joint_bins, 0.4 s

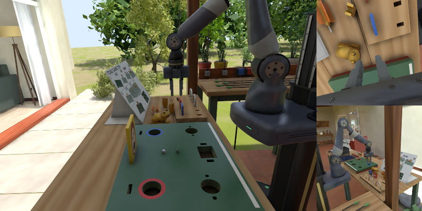R joints 19 25 103 0 52 79, 411 -122 152, 0 1 -100, -99 15 0, 28. Torso joints 507. Base. Camera 599 677 393, -12 -93 -34, -99 14 -5

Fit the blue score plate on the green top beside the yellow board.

164 137 143 128 104 93 66 128 128 128 128
